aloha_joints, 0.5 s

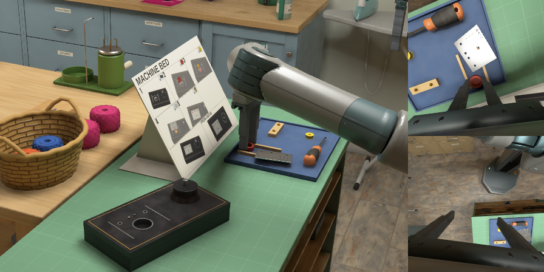R joints 150 62 -106 121 -46 108 -118, 364 -339 294, 0 0 -100, 0 100 0, 128. L joints 108 17 -110 87 -72 77 -114, 642 44 31, 0 0 -100, 0 100 0, 38. Torso joints 600. Base. Camera -193 1541 843, 50 -76 -42, -83 -56 3
[1.890, 0.289, -1.915, 1.520, -1.250, 1.348, -1.998, 0.29, 2.621, 1.081, -1.846, 2.107, -0.809, 1.884, -2.059, 1.00, 0.600, 0.000, 0.000, 0.000]

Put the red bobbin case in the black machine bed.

[1.983, 0.369, -1.903, 1.548, -1.183, 1.414, -1.969, 0.00, 2.620, 1.082, -1.846, 2.110, -0.810, 1.882, -2.058, 1.00, 0.601, 0.000, 0.000, 0.000]
